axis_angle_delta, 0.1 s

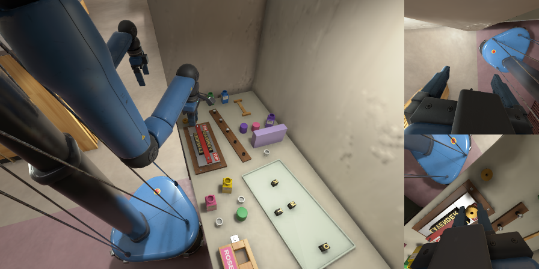R 363 -25 70, 0 0 -100, 75 66 0, 26. L 299 329 143, 1 1 -100, -56 -83 -1, 94. Base. Camera 91 -536 629, 34 57 -75, 82 -57 -6

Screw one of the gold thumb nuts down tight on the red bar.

right position: 0.2 -0.1 0.0; gripper: 0.0
left position: 0.0 0.0 0.0
base: 0.0 0.0 0.0
